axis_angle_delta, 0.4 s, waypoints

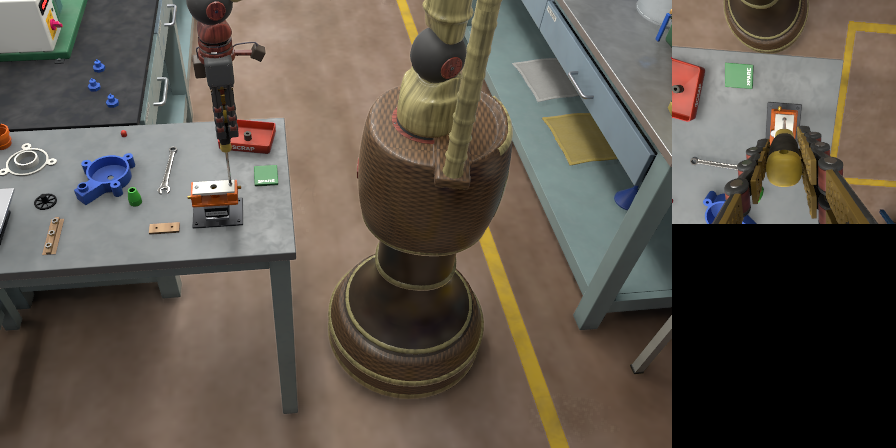R 474 261 1123, 0 0 -100, -33 94 0, 31. Base. Camera 140 1290 1974, 6 -67 -74, -99 -11 2

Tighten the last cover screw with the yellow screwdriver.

position: 0.0 0.6 -0.6; rotation: 0.01 0.01 -1.00 57.2; gripper: 0.0
